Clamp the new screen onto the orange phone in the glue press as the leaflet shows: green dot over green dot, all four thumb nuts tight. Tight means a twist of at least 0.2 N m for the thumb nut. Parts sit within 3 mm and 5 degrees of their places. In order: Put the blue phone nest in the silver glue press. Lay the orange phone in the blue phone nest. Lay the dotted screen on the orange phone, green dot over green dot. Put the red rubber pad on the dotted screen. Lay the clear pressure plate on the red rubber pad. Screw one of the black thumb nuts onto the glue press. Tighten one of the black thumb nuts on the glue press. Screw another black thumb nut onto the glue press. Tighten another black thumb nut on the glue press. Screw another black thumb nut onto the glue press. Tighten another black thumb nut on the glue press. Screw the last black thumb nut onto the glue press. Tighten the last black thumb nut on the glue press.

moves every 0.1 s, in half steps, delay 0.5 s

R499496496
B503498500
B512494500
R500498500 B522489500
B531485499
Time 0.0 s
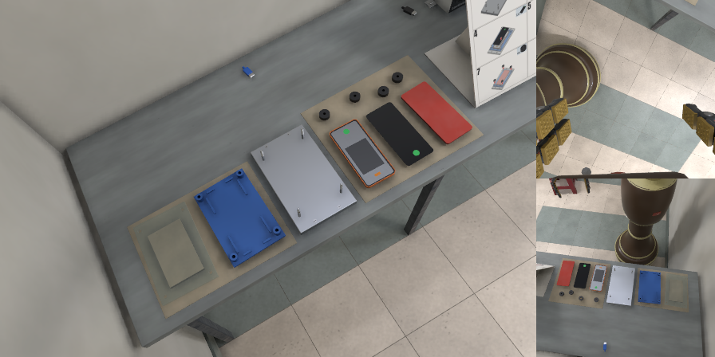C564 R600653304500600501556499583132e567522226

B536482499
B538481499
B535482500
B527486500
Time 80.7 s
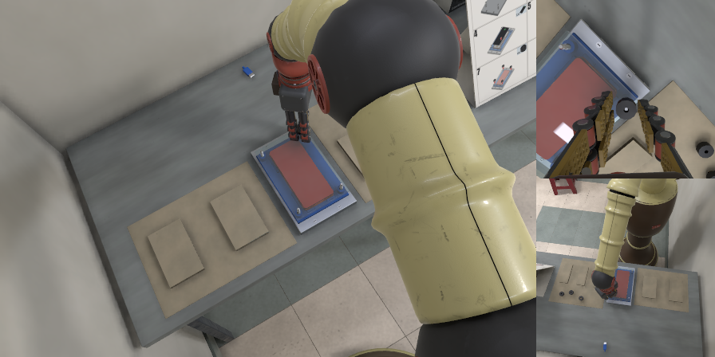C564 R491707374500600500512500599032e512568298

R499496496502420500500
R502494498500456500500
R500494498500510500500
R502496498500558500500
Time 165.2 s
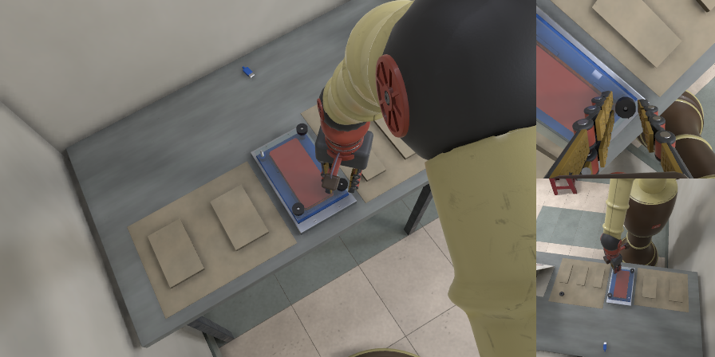C564 R509707339499600500598501480032e522551281

R502496500500390500500
R502496498502388500500
R500496498502388500500
R499498496500390500500
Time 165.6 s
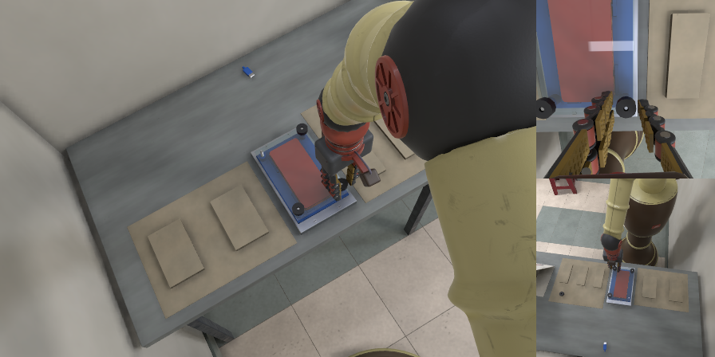C564 R510707339500600500581500559032e522551281

R500498498500390500500
R500496498500390502500
R500496498500394502485
R502496498500420500500
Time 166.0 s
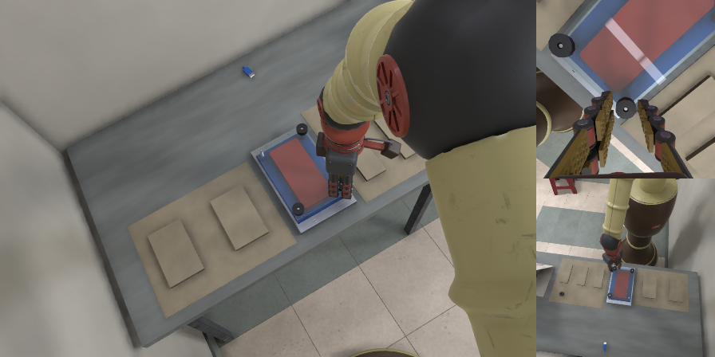C564 R510707339500600500511500599032e522551281

R502496498500456500500
R500496498500512500500
R501496496500560500500
R501496496500592500500
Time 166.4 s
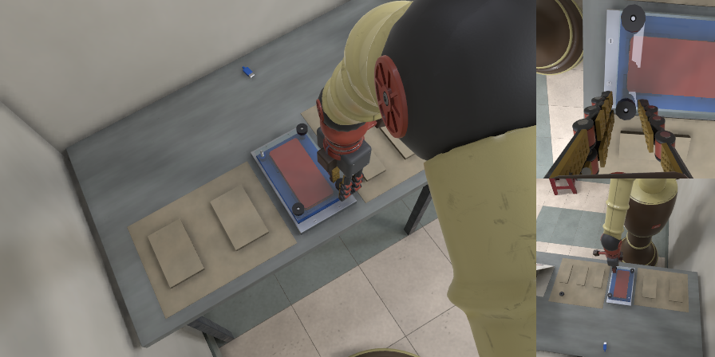C564 R509707339500600500434500575032e522551281

R501496496500606500500
R501496496500612498500
R501496496500612498490
R501496494500612500500
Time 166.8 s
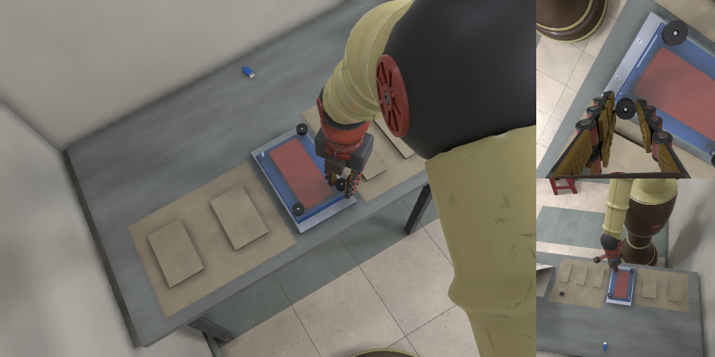C564 R509707339500600500414500551025e522551281

R501496494500612500500
R501496494500612500500
R501496494500612500500
R501496494500612500500
